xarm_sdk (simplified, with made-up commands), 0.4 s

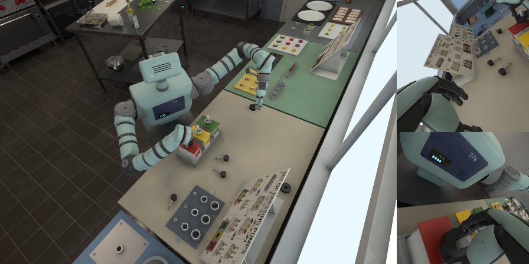R 376 1 148, 0 1 -100, -80 60 1, 42, tips 13 10 104, 20 65 105, 6 64 105. L 412 380 250, 0 0 -100, -82 58 0, 46, tips 13 -10 104, 20 -68 106, 5 -68 105. Base. Camera 1020 -205 1019, -59 24 -77, 45 89 -7
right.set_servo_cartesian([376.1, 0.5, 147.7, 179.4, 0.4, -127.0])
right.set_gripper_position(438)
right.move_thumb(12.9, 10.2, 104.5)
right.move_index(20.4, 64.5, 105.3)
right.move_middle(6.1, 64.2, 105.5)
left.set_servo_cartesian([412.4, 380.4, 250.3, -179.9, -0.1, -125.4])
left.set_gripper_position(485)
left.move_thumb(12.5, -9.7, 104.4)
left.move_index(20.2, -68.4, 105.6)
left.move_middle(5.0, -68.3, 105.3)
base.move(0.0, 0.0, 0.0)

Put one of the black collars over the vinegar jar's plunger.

right.set_servo_cartesian([375.8, 0.8, 144.7, 179.6, 0.4, -134.9])
right.set_gripper_position(279)
right.move_thumb(14.7, 36.3, 98.6)
right.move_index(19.1, 51.5, 102.3)
right.move_middle(5.6, 51.0, 101.9)
left.set_servo_cartesian([412.0, 380.4, 250.4, -179.9, -0.1, -125.4])
left.set_gripper_position(484)
left.move_thumb(12.6, -9.6, 104.4)
left.move_index(20.2, -68.5, 105.6)
left.move_middle(5.0, -68.1, 105.0)
